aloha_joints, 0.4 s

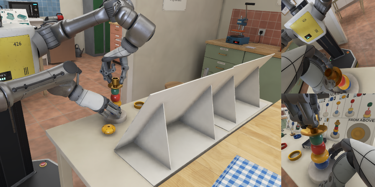R joints 77 36 -70 112 -141 60 -65, 557 128 41, 2 65 -76, 100 0 3, 78, tips 11 4 134, 26 98 136, 7 98 135, -11 44 71. L joints 108 50 -91 84 148 -101 -112, 572 152 176, 1 1 -100, 98 21 1, 30, tips 14 -25 134, 27 -71 135, 6 -71 135, -11 -46 61. Torso joints 638. Base. Camera 1055 -494 473, -45 80 -40, 86 51 5
[1.893, 0.868, -1.597, 1.472, 2.587, -1.766, -1.956, 0.29, 0.014, -0.025, 0.134, 0.027, -0.071, 0.135, 0.006, -0.071, 0.135, -0.011, -0.046, 0.061, 1.352, 0.633, -1.221, 1.957, -2.462, 1.048, -1.127, 0.75, 0.011, 0.004, 0.134, 0.026, 0.098, 0.136, 0.007, 0.098, 0.135, -0.011, 0.044, 0.071, 0.638, 0.000, 0.000, 0.000]

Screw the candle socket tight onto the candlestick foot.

[1.844, 1.099, -1.547, 1.683, 2.573, -1.296, -1.264, 0.34, 0.014, -0.025, 0.134, 0.026, -0.077, 0.135, 0.006, -0.076, 0.135, -0.011, -0.044, 0.070, 1.349, 0.630, -1.227, 1.941, -2.437, 1.040, -1.134, 0.75, 0.010, 0.004, 0.134, 0.026, 0.098, 0.136, 0.002, 0.098, 0.136, -0.011, 0.044, 0.071, 0.637, 0.000, 0.000, 0.000]
